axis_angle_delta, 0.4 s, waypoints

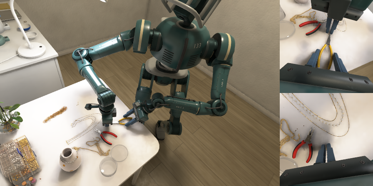R 397 -324 13, -2 -1 -100, -96 -28 2, 6. L 363 -226 17, 21 -67 -71, -95 -30 0, 45. Camera 856 -214 784, -68 4 -74, -8 99 13

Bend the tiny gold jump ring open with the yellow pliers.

right position: 0.1 0.0 0.9; gripper: 0.4
left position: 0.0 0.0 0.0; rotation: 0.37 -0.18 0.91 0.1; gripper: 3.0
